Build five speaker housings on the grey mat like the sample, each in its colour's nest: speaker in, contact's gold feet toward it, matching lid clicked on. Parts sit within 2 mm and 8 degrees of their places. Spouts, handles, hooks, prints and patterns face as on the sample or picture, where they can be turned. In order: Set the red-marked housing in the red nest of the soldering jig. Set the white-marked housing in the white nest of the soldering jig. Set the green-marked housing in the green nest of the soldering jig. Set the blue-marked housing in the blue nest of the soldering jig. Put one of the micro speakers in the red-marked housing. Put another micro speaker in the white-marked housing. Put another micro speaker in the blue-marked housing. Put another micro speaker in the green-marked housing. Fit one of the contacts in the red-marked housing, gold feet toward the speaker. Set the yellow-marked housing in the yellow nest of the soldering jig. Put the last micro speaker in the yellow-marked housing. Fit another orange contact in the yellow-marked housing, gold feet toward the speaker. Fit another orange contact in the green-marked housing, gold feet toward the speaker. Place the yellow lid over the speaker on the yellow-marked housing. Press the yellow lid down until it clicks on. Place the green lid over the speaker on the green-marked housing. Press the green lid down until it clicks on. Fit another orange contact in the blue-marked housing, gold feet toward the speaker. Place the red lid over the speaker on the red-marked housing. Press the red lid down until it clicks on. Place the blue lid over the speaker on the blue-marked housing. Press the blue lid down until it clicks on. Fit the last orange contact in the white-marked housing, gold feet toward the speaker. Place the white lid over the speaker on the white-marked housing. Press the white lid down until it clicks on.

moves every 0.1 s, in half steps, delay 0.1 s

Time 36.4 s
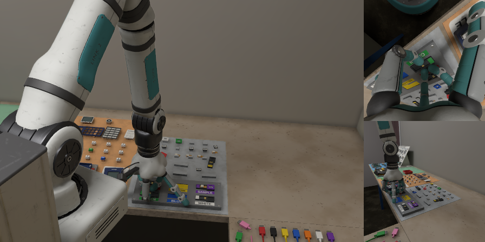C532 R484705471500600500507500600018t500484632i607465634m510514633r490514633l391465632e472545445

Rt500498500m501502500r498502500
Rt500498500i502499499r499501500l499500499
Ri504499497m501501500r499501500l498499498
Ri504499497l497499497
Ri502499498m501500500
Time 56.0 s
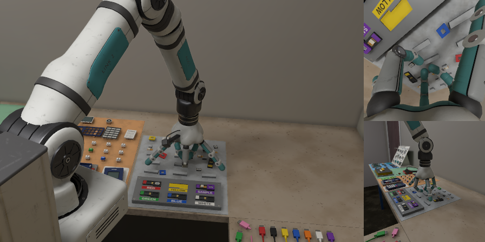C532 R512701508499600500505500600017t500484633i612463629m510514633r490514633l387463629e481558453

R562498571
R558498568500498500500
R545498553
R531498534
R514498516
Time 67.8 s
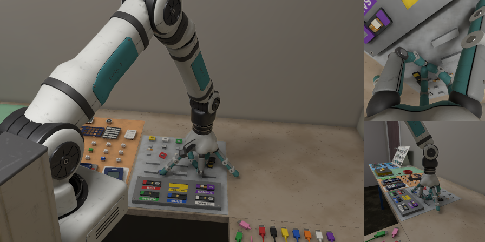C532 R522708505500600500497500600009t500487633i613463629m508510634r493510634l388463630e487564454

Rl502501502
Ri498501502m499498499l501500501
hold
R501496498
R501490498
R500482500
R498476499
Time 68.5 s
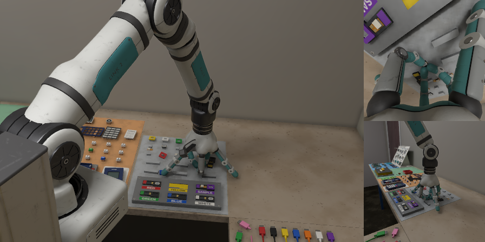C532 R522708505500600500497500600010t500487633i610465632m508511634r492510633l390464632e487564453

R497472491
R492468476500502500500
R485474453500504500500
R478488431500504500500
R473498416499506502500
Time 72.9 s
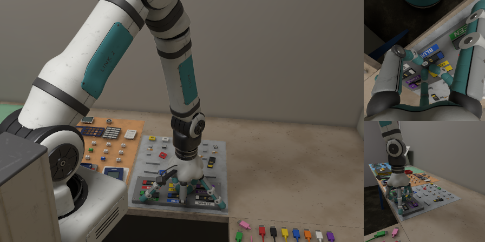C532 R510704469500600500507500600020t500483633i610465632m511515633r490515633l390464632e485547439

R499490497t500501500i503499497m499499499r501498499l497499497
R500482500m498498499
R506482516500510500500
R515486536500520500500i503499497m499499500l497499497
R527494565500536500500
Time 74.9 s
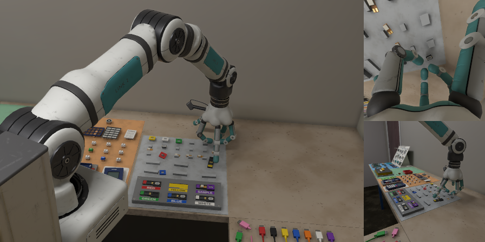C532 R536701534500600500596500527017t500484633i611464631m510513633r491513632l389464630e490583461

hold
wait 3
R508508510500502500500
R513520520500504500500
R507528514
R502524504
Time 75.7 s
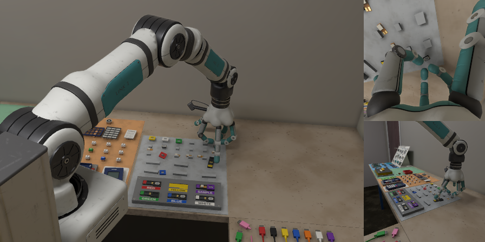C532 R537703536500600500597500526017t500484633i611464631m510513633r491513632l389464630e491588462

R499518497
R499512497
R501506498
hold
hold
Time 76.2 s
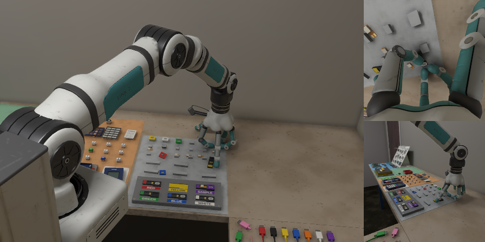C532 R537708537500600500597500526017t500484633i611464631m510513633r491513632l389464630e491592463

R499498497
Rt500502500i502499498m499498500r501499500l499500499
Rt500505500m497496500r503496500
Rt500505500m497496499
Rt500505500m497495499r503496500l498499498
Rt500500499m500499499r501498500
Rt500502498i499500501m499498498r501499498l499499499
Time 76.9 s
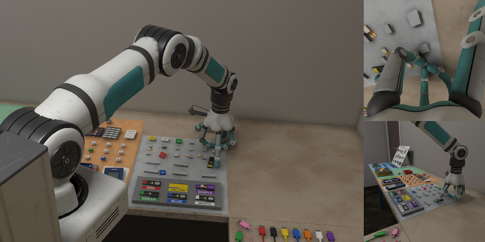C532 R537708537500600500597500526010t500487634i613463629m508511634r492511633l390464631e491592463

Ri498501502
Rt500502499l501501501
Ri498501502m498499499l502501501
hold
Ri498500501l503501502
R499498497
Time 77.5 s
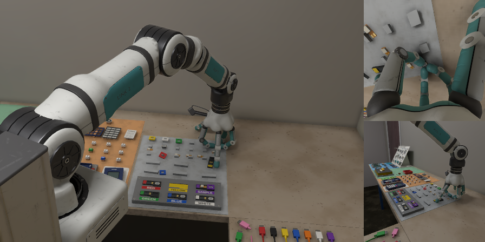C532 R537708537500600500597500526010t500487633i610464632m508511633r492511632l391465632e491592463

R499492497
R501486498i498501502l502500502
R501478498
R499472494500498500500
R488468482500492500500
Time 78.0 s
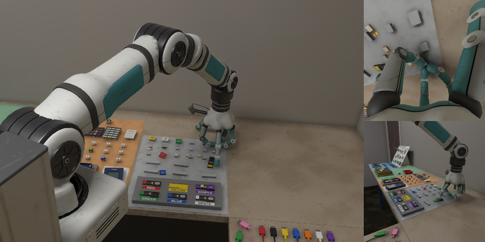C532 R537706537500600500597500526010t500488633i608465634m508511633r492511632l393465634e491590463

R477470466500482500500
R459480442500470500500
R445492422500460500500
R439498411500454500500
R437498409500452500500
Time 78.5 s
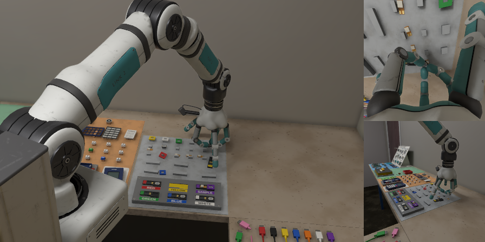C532 R529701525500600500589500546010t500488633i607465635m508511633r492511632l394465635e487573458

R435500408499452502500
R436500407499452502500
R436500407500452500500
R435502408500452500500
R435504408497452501500
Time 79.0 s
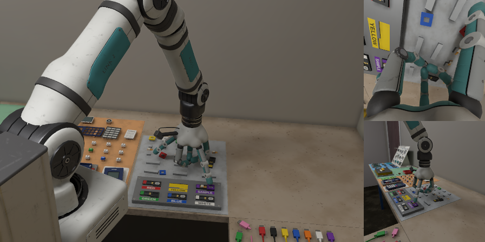C532 R512701501500600501560499580010t500488633i607465635m508511633r492511632l394465635e481555450

R437504409497452501500
R437504409499452502500
R439504411500454500500
R451504428500464500500
R466502452499474502500
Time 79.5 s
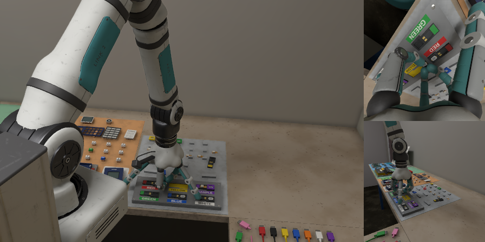C532 R494702477500600501518499598010t500488633i607465635m508511633r492511632l394465635e475545443

R483500475
R495500490500496500500
hold
hold
hold
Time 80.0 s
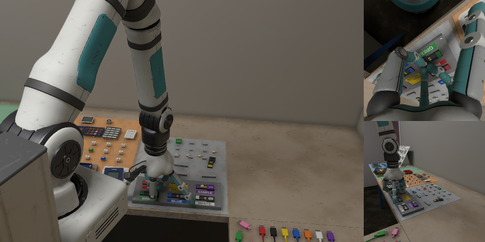C532 R489703470500600501506499600010t500488633i607465635m508511633r492511632l394465635e474543442

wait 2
R500502500
R498506499
R498506499
R499504497
R502502497
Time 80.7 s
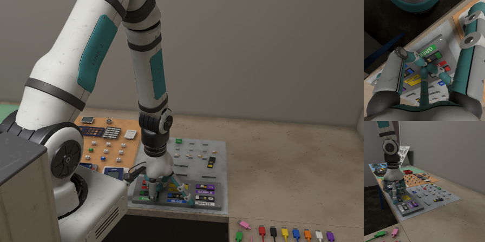C532 R489704471500600500506500600010t500488633i607465635m508511633r492511632l394465635e474544443

R506500494
hold
Rm499497498r501499500
hold
hold
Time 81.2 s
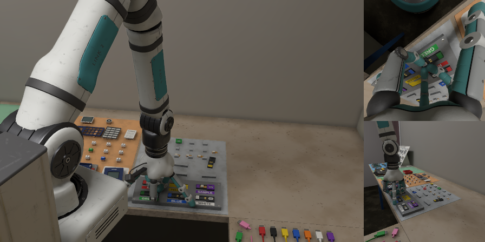C532 R490704470500600500506500600010t500488633i607465635m508511633r492511633l394465635e475544443

Rt500501499m499499499
Rt500500499m499500500r500500499
Rt500499500m500501500r500501499
Rr499501499
Rt500498500m501502500r499502500
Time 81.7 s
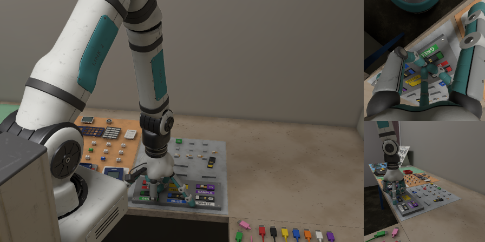C532 R490704470500600500506500600011t500487633i607465635m508511633r492511632l394465635e475544443

Rt500496500i502499498m502503499r497503500l497499498
Ri504499496r498502500l495499496
Ri505498496l495499496
Ri504499496l496499497
hold
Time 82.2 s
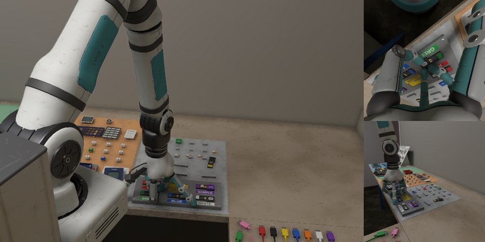C532 R490704470500600500506500600018t500483633i611464631m510514632r490514632l389464631e475544443

Ri502500499
Rl498499498
hold
R499494497
R499486497t500501499i498500502m500499499l501500500
R507482504t500501500i500499500m500499500r501499500l500501500
R517484518m500499500
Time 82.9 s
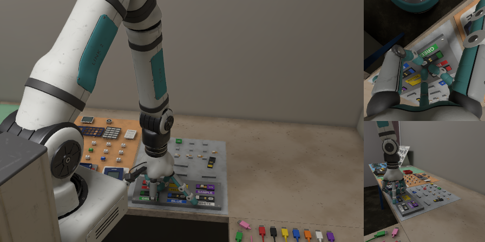C532 R490703470500600501506499600018t500483632i613464629m510514632r490514632l388463630e474543442

R534490539500496500500t500501500i499500501l501501501
R551496557499494502500i498501502m499499500l504501503
R562498571500492500500i500501500m500500501l499499499
R566498575500492500500i500501500m499499500r500499500l500499500
R564498574500492500500t500501500i499500501l501500501
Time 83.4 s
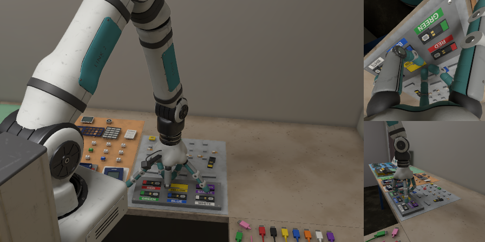C532 R500701483500600500502500600015t500484632i611464631m509513632r491513632l390464631e477547444

R564498574500492500500i501499499l499500499
R565498573501492498500i500499500m499499499l500501500
R567500574501492498500i501500499m500499500r501500500l498499498
R564498574501494498500i501500499
R563498576501492498500
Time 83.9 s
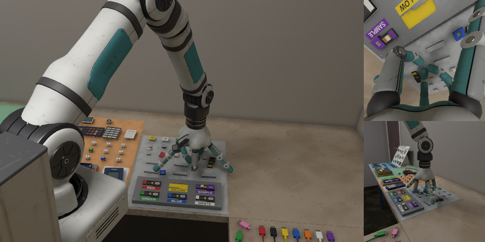C532 R518701503500600499495500600014t500485632i612463630m509512632r491512632l389464630e484558451

R564498574503492499500
R564498574502492501500
R556498565500494500500
R540498545501496498500
R524498525
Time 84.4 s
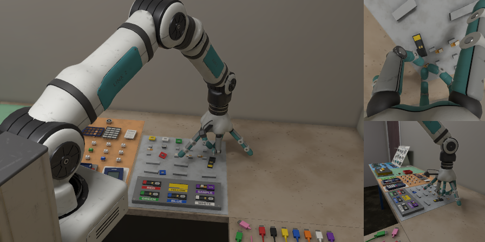C532 R535701523499600499488501599013t500485632i611464631m509512632r492512632l388463629e491575458

hold
hold
R498498499
hold
hold
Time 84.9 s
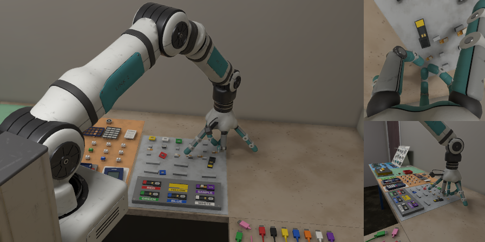C532 R538701527500600500487500599013t500485632i611464631m509512632r492512632l388463629e492578458

hold
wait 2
R488508507500498500500
R477520514500496500500
R482524510
R494522501
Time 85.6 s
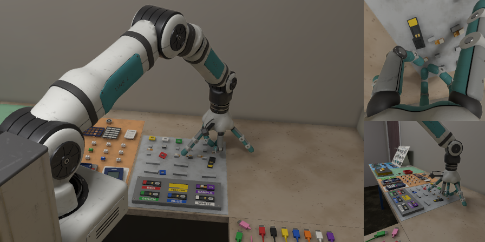C532 R535704529500600500485500599013t500485632i611464631m509512632r492512632l388463629e491580460

R499518497
R499512497
R500504500
hold
hold
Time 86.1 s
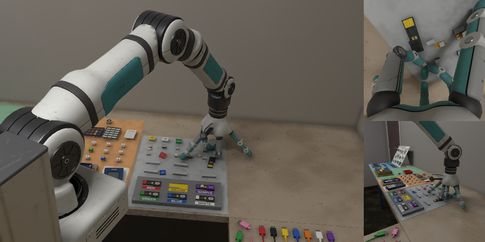C532 R535708529500600500485500599013t500485632i611464631m509512632r492512632l388463629e491583461

hold
Rt500503500m498498500r501497500
Rt500504500m497496500r502496500
Rt500505500m497496500
Rt500505500m497496500r503496500
Rt500505500m496496500r503496500
Rt500499500m499500499r504496500
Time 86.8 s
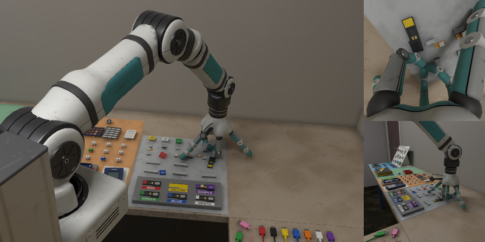C532 R535708529500600500485500599005t500490633i611464631m507508634r493508633l388463629e491583461

Rt500502498i501500499m498498498r502499498l501501501
Ri499500500l503501503
Ri499500501m498499498l504502504
Rl504502504
Ri501500499l504501503
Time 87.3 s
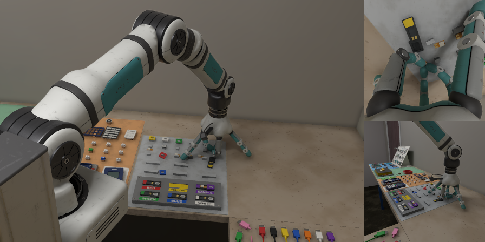C532 R535708529500600500485500599005t500490633i608465633m507508633r493508633l391464632e491583461

Rl503501502
hold
R499496497i498501501
R499490497i497501502
R501482498
R501474498
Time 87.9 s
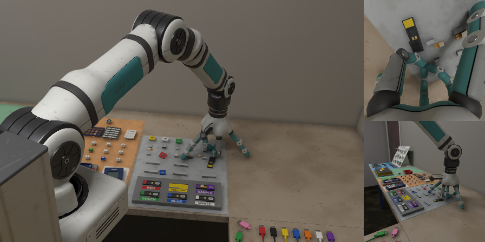C532 R535707529500600500485500599005t500490633i607465634m507508633r493508633l394466635e491583461

R494470491
R478470479500502500500
R458476461500506500500
R438488441500508500500
R425496428500508500500
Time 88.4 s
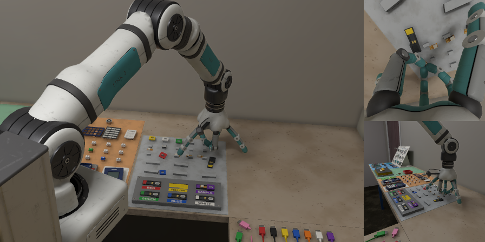C532 R530701525500600500487500599005t500490633i606466634m507508633r493508633l394466635e488573458

R420500425500510500500
R420500425499510502500
R420500425499510502500
R420500425499510502500
R420502425499510502500
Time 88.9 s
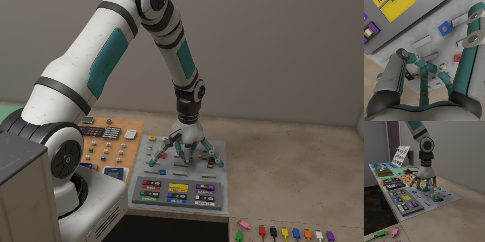C532 R509701505500600500496500600005t500490633i606466634m507508633r493508633l394466635e479556452

R423504424499510502500
R422504426500510500500
R432504435500508500500
R450502451
R473502471499502502500
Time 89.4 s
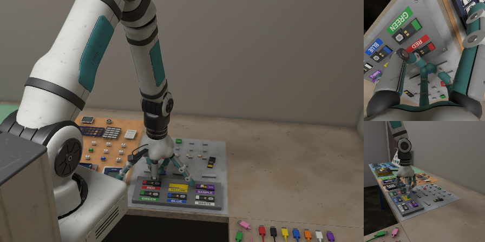C532 R488702486501600500505500600005t500490633i606466634m507508633r493508633l394466635e470546448

R489500488499502502500
hold
R501498498
hold
hold
hold
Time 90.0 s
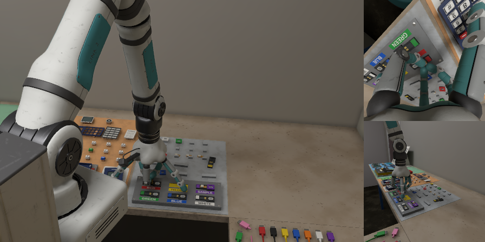C532 R484702483500600500506500600005t500490633i606466634m507508633r493508633l394466635e469545447

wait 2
R501502498
R498506499
R498508499
R501506498
R505502496
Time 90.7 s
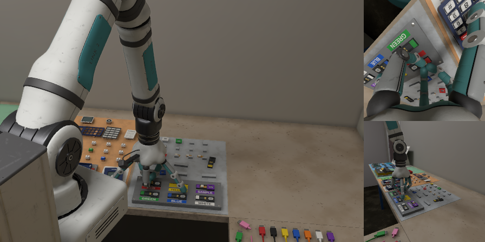C532 R484704483500600500506500600005t500490633i606466634m507508633r493508633l394466635e469546448

R506502494
R504500493
hold
hold
hold
